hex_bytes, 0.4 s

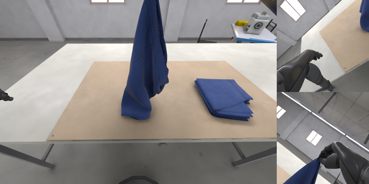R 52 -17 429, -21 64 74, -17 -77 62, 0, tips 18 47 123, 23 61 126, 6 43 124, -12 47 122, -28 49 109. L -456 269 184, 0 100 0, 0 0 -100, 96, tips 15 12 123, 21 -106 124, 4 -106 125, -13 -107 122, -28 -104 102. Base. Head 0 38. Camera 499, 0 70 71, 100 0 0

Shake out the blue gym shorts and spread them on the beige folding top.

8098377C3800800800FF98008008008008008008008008008008008008008008007FE8077B9800800800000800800800800800800800800800800800800800800800800800800800800
